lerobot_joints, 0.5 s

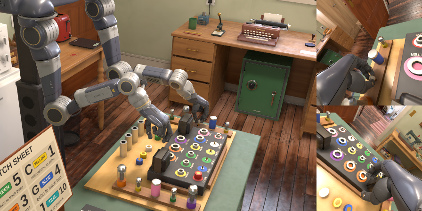R joints -7 13 -5 101 -1 -78 4, 476 -119 976, -1 0 -100, 99 13 -1, 38, tips 15 20 125, 24 74 125, 6 73 125, -10 40 66, -21 39 60. L joints -8 23 0 71 -30 -73 56, 544 226 892, 0 0 -100, -71 -71 0, 6, tips 15 -36 124, 24 -59 125, 6 -56 125, -10 -40 64, -22 -39 58. Torso joints 710. Base. Camera 894 -1287 1754, -30 83 -46, 93 37 6
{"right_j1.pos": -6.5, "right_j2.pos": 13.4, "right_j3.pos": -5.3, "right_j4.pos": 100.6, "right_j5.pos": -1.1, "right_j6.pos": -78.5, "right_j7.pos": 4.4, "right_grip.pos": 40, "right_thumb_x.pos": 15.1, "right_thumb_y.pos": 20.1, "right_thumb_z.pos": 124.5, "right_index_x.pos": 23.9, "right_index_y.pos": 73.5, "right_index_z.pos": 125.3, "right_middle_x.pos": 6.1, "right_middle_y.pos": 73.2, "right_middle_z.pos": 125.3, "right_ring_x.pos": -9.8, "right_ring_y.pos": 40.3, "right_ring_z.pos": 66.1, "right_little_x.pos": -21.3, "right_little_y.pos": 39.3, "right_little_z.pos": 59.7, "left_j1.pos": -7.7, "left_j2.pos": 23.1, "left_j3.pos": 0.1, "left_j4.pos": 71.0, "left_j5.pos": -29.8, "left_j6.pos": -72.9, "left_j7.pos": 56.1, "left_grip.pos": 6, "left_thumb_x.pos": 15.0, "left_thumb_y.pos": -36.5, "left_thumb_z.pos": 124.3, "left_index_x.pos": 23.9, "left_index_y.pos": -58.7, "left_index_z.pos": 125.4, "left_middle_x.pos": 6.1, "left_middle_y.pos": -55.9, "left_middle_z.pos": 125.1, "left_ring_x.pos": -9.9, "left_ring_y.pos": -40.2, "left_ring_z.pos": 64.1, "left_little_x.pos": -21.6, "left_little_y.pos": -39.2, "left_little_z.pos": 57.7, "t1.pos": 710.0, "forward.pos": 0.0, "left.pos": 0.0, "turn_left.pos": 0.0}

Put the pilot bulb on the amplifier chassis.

{"right_j1.pos": -9.9, "right_j2.pos": -1.8, "right_j3.pos": -8.4, "right_j4.pos": 102.3, "right_j5.pos": -6.4, "right_j6.pos": -65.5, "right_j7.pos": 11.1, "right_grip.pos": 40, "right_thumb_x.pos": 15.3, "right_thumb_y.pos": 20.2, "right_thumb_z.pos": 124.6, "right_index_x.pos": 24.0, "right_index_y.pos": 73.3, "right_index_z.pos": 125.7, "right_middle_x.pos": 6.1, "right_middle_y.pos": 73.3, "right_middle_z.pos": 125.3, "right_ring_x.pos": -9.8, "right_ring_y.pos": 40.4, "right_ring_z.pos": 66.2, "right_little_x.pos": -20.9, "right_little_y.pos": 39.3, "right_little_z.pos": 59.1, "left_j1.pos": -7.7, "left_j2.pos": 30.5, "left_j3.pos": -1.3, "left_j4.pos": 72.0, "left_j5.pos": -22.9, "left_j6.pos": -75.3, "left_j7.pos": 40.8, "left_grip.pos": 0, "left_thumb_x.pos": 16.1, "left_thumb_y.pos": -43.8, "left_thumb_z.pos": 122.2, "left_index_x.pos": 22.9, "left_index_y.pos": -52.9, "left_index_z.pos": 123.6, "left_middle_x.pos": 5.9, "left_middle_y.pos": -52.5, "left_middle_z.pos": 124.0, "left_ring_x.pos": -9.8, "left_ring_y.pos": -40.1, "left_ring_z.pos": 58.7, "left_little_x.pos": -20.8, "left_little_y.pos": -39.7, "left_little_z.pos": 53.7, "t1.pos": 710.1, "forward.pos": -0.1, "left.pos": 0.0, "turn_left.pos": 0.0}
